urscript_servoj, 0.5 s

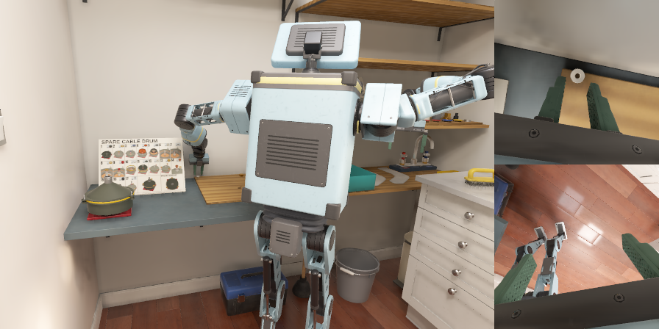R joints -20 116 29 126 108 -77 46, 326 -349 1117, 0 0 -100, 0 -100 0, 110. L joints 44 82 -71 70 80 -39 38, 353 721 845, 26 24 -93, 67 -74 0, 29. Torso joints 519. Base. Camera -1114 -288 1359, 88 41 -25, 43 -90 3
servoj([-0.3458, 2.0178, 0.5040, 2.2039, 1.8916, -1.3355, 0.8069]) # right
rq_move(0) # right
servoj([0.7738, 1.4279, -1.2354, 1.2245, 1.3974, -0.6825, 0.6628]) # left
rq_move(188) # left
set_torso([0.519])
set_base([0.000, 0.000, 0.0000])

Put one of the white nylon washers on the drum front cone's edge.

servoj([-0.3468, 2.0194, 0.5047, 2.2035, 1.8922, -1.3348, 0.8074]) # right
servoj([0.7734, 1.3576, -1.2276, 1.1144, 1.3903, -0.6504, 0.6271]) # left
set_base([0.000, 0.000, 0.0001])
